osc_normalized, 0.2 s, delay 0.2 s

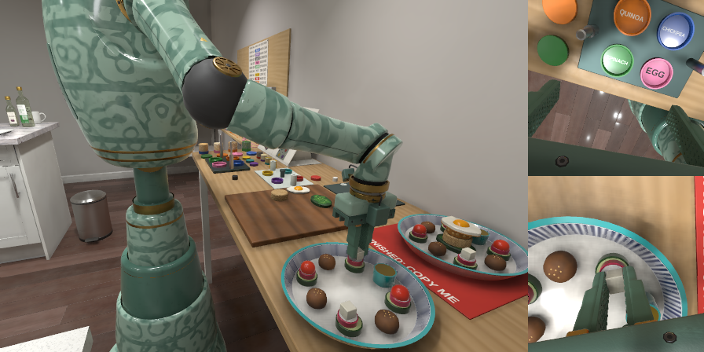R 348 -534 48, -1 0 -100, 100 -9 -1, 17. L 307 353 192, 0 0 -100, 0 -100 0, 110. Base. Camera -33 -863 357, 42 85 -32, 90 -44 2

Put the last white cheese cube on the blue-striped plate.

[0.001, -0.002, -0.003, 0.000, 0.000, 0.000, 0.43, 0.000, 0.000, 0.000, 0.000, 0.000, 0.000, -1.00, 0.000, 0.000, 0.000]
